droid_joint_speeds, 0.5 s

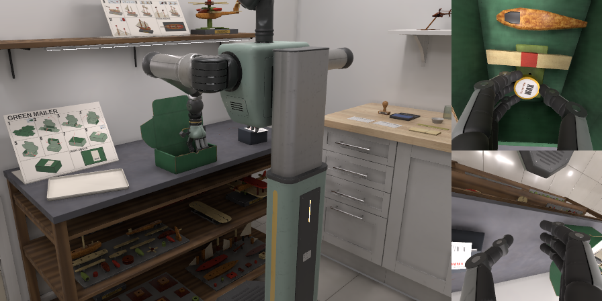R joints 109 90 -118 135 -62 1 23, 380 -306 936, 18 33 -93, -38 89 25, 46, tips 0 -33 145, 23 31 147, 0 31 147, -23 31 147. L joints 93 1 -118 85 -62 5 -4, 497 -31 832, 0 0 -100, 100 2 0, 39, tips 0 29 144, 23 -16 146, 0 -28 146, -23 -16 146. Torso joints 750. Base. Camera -913 1050 1423, 71 -64 -31, -67 -74 -1

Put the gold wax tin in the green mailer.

[0.00, 0.00, 0.00, 0.00, 0.00, 0.00, 0.00, 0.64, 0.000, 0.000, 0.000, 0.000, 0.000, 0.000, 0.000, 0.000, 0.000, 0.000, 0.000, 0.000, -0.01, -0.01, 0.00, -0.01, 0.00, 0.00, 0.00, 0.66, 0.000, 0.022, 0.006, 0.000, -0.013, 0.002, 0.000, -0.013, 0.002, 0.000, -0.014, 0.004, 0.000, 0.000, 0.000, 0.000]
